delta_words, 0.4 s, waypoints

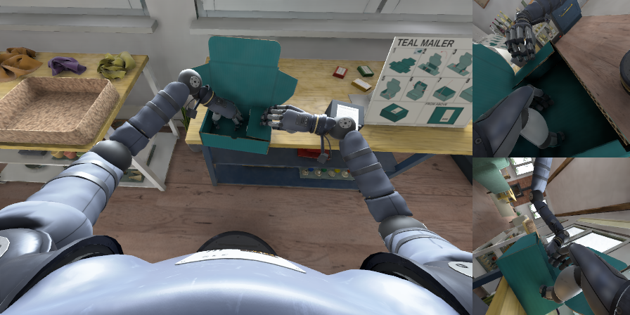R 120 459 419, -58 63 52, -79 -60 -16, 47, tips 15 16 125, 21 79 126, 4 78 125, -13 78 122, -27 80 110. L -36 521 465, 2 100 8, -100 1 9, 60, tips 15 -8 124, 20 -82 126, 4 -84 125, -13 -85 122, -27 -87 109. Base. Head 3 59. Camera 1288, 0 85 52, 100 0 0

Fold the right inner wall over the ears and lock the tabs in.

R left 5 down 2 away 7 tipnear 4 cw 8 tipright 14 close 1t500500500i500498499m500500500r500500500l500500500 L left 2 down 15 tipnear 1 close 1t500498501i501498500m500500500r500500500l500500500 B500500500
